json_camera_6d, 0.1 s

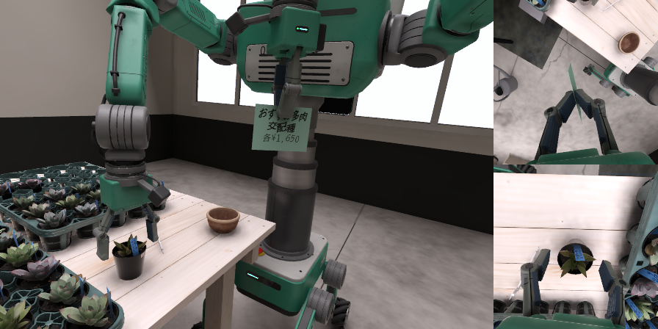R -218 147 504, -7 97 25, -67 14 -73, 79. L 57 -83 419, -7 97 24, -24 -25 94, 1. Camera 344, 7 -97 -24
{"right": {"position": [-0.218, 0.147, 0.504], "rotation": [0.738, 0.219, -0.639, -0.671, 0.137, -0.728], "gripper": 0.079}, "left": {"position": [0.057, -0.083, 0.419], "rotation": [-0.968, -0.012, -0.249, -0.238, -0.250, 0.939], "gripper": 0.001}}

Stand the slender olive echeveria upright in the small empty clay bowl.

{"right": {"position": [-0.219, 0.155, 0.505], "rotation": [0.738, 0.217, -0.639, -0.671, 0.134, -0.729], "gripper": 0.079}, "left": {"position": [0.057, -0.083, 0.419], "rotation": [-0.968, -0.013, -0.249, -0.238, -0.250, 0.939], "gripper": 0.000}}
